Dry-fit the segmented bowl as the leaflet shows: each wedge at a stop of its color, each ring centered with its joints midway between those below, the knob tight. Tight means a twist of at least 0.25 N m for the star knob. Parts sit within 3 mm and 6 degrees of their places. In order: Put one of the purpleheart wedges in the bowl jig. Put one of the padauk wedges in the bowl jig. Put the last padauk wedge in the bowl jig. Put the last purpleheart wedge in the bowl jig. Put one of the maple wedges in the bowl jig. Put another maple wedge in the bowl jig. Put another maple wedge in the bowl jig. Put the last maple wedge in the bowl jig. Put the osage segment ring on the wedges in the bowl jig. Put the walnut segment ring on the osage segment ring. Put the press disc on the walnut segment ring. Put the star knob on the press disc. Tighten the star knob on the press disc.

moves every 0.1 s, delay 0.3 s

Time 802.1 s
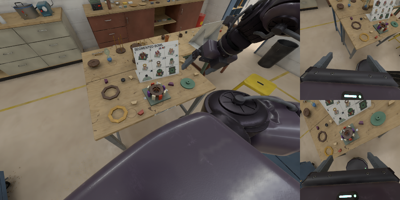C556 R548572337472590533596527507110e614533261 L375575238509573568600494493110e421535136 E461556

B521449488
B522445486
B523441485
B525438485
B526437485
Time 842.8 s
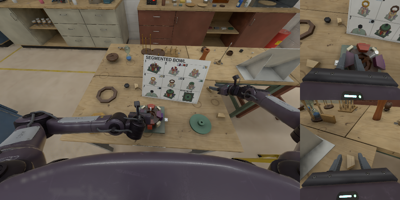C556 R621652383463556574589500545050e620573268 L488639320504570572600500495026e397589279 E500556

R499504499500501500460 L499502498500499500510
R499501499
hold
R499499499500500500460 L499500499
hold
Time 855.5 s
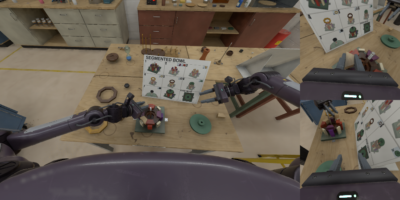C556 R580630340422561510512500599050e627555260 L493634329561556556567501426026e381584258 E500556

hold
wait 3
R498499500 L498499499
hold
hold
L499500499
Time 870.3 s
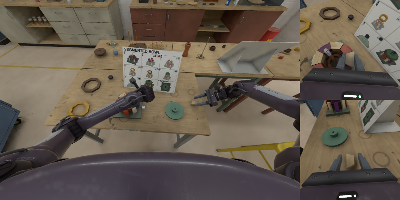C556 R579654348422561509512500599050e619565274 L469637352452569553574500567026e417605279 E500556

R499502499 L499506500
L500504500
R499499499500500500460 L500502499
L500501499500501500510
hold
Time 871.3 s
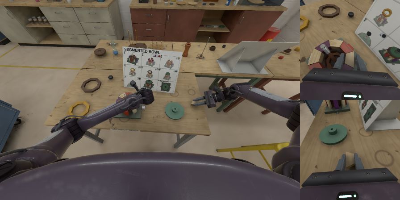C556 R579657348421561509512500599025e618567275 L469641352452570554575500566036e416605278 E500556

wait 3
R497495498 L499495499
R493490498 L499490500
R481485498 L500482503501499500500
R467482498500499500500 L497474508
R455483496500495500500 L484470516501498501500
R449485494500490500500 L470472522501497501514
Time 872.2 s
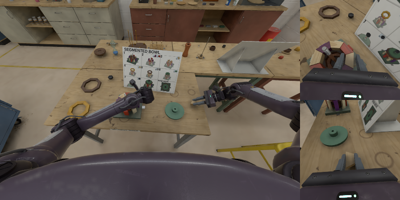C556 R575653347421561509512500599025e619565273 L469637353452569554574500567036e416604279 E500556

R447486493500488500500 L458478519501497501500
R447487493500488500500 L450486511501497501500
R447487491500488500500 L446492502501497501500
R447487490500487500500 L445496496502497501500
R448488490500487500500 L446502492502497501500
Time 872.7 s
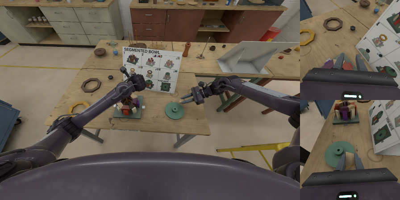C556 R549646344421561496495500600025e616564278 L452624362448568552571500570050e411603277 E500556

R448488491500488500500 L447506489502497502500
R448488491500488500500 L449510486501497502500
R449488491501488500500 L450513483501497501500
R450489491500488500500 L452516481501497501500
R449489490500488500500 L453518480501497502500
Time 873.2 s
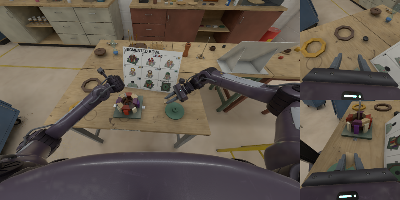C556 R520639340424561477471500596025e605564291 L423626357444565551567500574050e395601261 E500556

R449488490500488500500 L454521480501497502500
R450490490500488500500 L455523481501496501500
R452491491501488500500 L458523485501496501500
R455493491501489500500 L462522489501497501500e490488487
R461495492500491500500 L468519494501498501500e495493492
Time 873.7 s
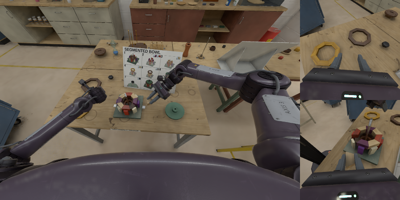C556 R492633335432561460450500586025e585561304 L398638347439563549563500578050e383593244 E500556

R467498492500492500500 L476514498
R474501493500493501500 L487509500
R481503494500495501500 L495505500
R490504496
R498504498501499500500 L501500499
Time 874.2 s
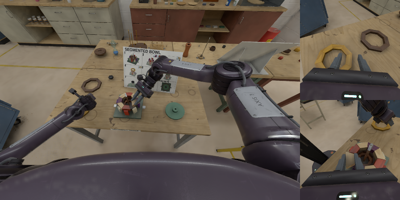C556 R472632331440561448435500576025e562559310 L382648345437562547560500580050e381589239 E500556

hold
R502499499500500500500
hold
hold
hold
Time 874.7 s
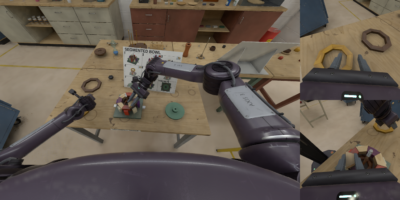C556 R469634330441561447433500574025e558560310 L382648345437562547560500580050e380588239 E500556

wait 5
L501498499
R503500498 L503498499
hold
R502499498
hold
hold
R501500499 L499503500
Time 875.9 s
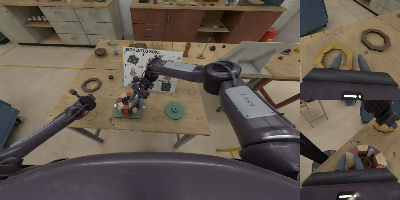C556 R470634330441561447433500574025e559560310 L382648345437562547560500580050e380589240 E500556

R502502499500500501500 L498508501
R502505499 L497513503
R501507499 L496516504
R500507499 L497515502
R500506500 L499512500500500501460
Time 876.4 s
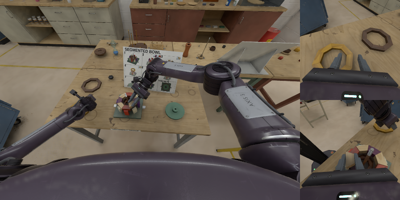C556 R470635330441561447433499574025e559560310 L381652346437562547560500580050e381589241 E500556

R500506500e493500500 L501508499500500501460
R501507499e494500500 L501504499500500500460
R501505498e495501500 L501501499
R501504498500500500500e495501500 L501500499
R501502498e496500500 L501499499501500500464
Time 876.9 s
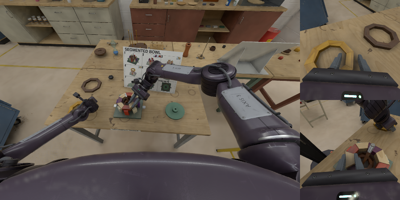C556 R469639331441561447433500574025e557561310 L380659347437561547560500580050e382590244 E500556

R501501499500500500510
hold
hold
hold
hold
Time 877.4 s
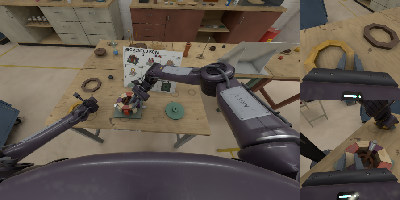C556 R469641331441561447433500574025e556561310 L380659347437561547560500580023e382590244 E500556

hold
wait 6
R501495498 L501494499500501500500
R502491498 L504487498500502500500
R505485499500502500500 L514477496500504500500
R510482500500505500500 L526471494500507500500
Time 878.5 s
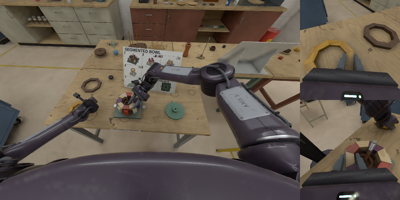C556 R469640330441561447433500574035e556561310 L380658347437562548561500580023e381589243 E500556

R521486501500511500500 L536467496500509501500
R531492501500516500530 L542466498500509501500
R536496502500518500500 L546466500500510500500
R536498501500518501500 L547468500500510500500
R534501499500518500500 L547471499500510500500
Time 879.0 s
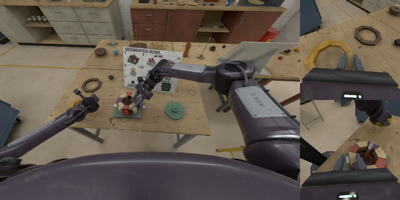C556 R478634331434561457446500584035e575560308 L395643345444561556571500571023e379585241 E500556

R534503499500518500500 L548472500501510500500
R535504498500518500500 L548473501500511500500
R535506497500519500500 L550474501500511500500
R535507497500519500500 L551475500500510500500
R535509497500518500500 L552477501500510500500
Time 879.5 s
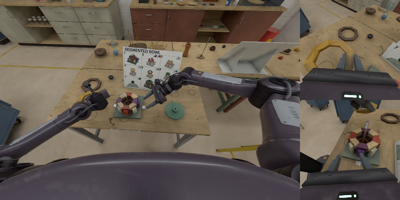C556 R496635332423561482478500597065e602565294 L421627346456561566583500555023e382590245 E500556

R535508498500518500500 L552481501500510500500
R535508497500518500500 L553484501501510500500
R536507497500518500500 L554489501500509500500e524508534
R536506498500519500500 L553496500500506500500e526506536
R536504499500519500500 L548509500500503500500e525501534
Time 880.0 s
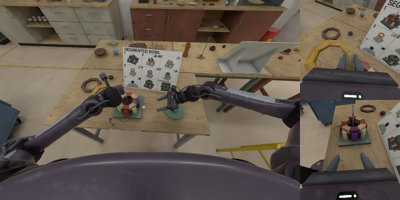C556 R515639331422562511513500599065e619566274 L449616347469561573592500539023e392599259 E500556

R536503500500518500500 L539521500
R535502502500517500500 L526529500
R531502502500515500500 L514532499500501499500
R524504501500513500500 L505528499
R518506501500510500500 L501522499
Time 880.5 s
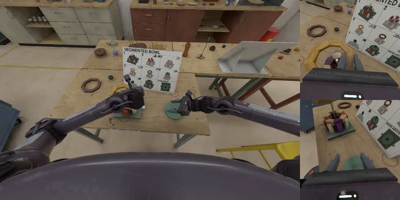C556 R535642332430562537547500588065e627562256 L472623348473561575594501534023e403598276 E500556

R510506500500506500500 L500514498
R504505500 L500508498
R500503499
hold
R499499499
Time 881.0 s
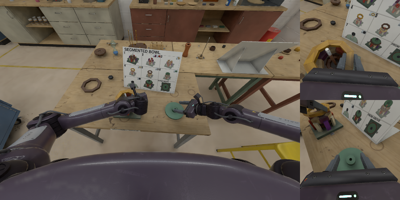C556 R544645333437562547560501580065e629560251 L474634348474561575594500533023e403594280 E500556

hold
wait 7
R497499499 L498500499
hold
L498499499
hold
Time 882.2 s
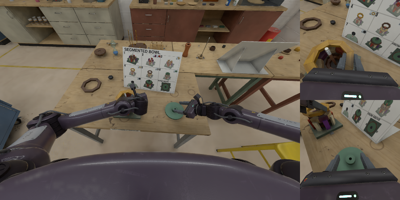C556 R544645333437562547560500580065e629561251 L474634348474561575594500533023e403594280 E500556

hold
L499502500500499501500
L499505501499499501500
L499506501499499501500
L499506499
L499504499
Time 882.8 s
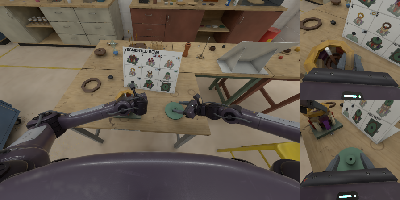C556 R544645333437562547560500580065e629561252 L474635349473561574594500534023e403595280 E500556

L499503499500500500510
L499502499
hold
hold
hold
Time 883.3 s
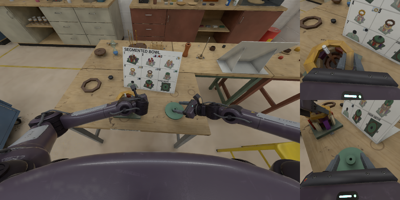C556 R544645333437562547560500580065e629561251 L474638349472562574594501534023e404594281 E500556

hold
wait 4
L499496499
L499490499
L498481500
L495473503501498500500
